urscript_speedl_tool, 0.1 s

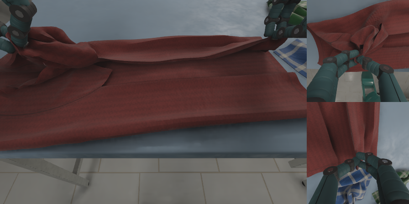R 243 160 284, -1 97 23, 0 -23 97, 0, tips 0 -4 142, 12 4 144, -12 6 145. L -197 121 198, 0 100 3, 100 0 -1, 0, tips 0 5 142, 12 -6 144, -12 -7 145. Base. Head 0 54. Camera 1035, 0 81 58, 100 0 0

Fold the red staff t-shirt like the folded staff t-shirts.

speedl(in_tool([-0.007, 0.042, -0.030, 0.06, 0.00, 0.01]), a=5) # right
rq_move(255) # right
set_thumb([0.000, 0.000, 0.000]) # right
set_index([0.000, 0.000, 0.000]) # right
set_middle([0.000, 0.000, 0.000]) # right
speedl(in_tool([0.072, -0.010, -0.089, 0.00, 0.10, 0.00]), a=5) # left
rq_move(255) # left
set_thumb([0.000, 0.000, 0.000]) # left
set_index([0.000, 0.000, 0.000]) # left
set_middle([0.000, 0.000, 0.000]) # left
set_base([0.000, 0.000, 0.00])
set_head([0.00, 0.00])
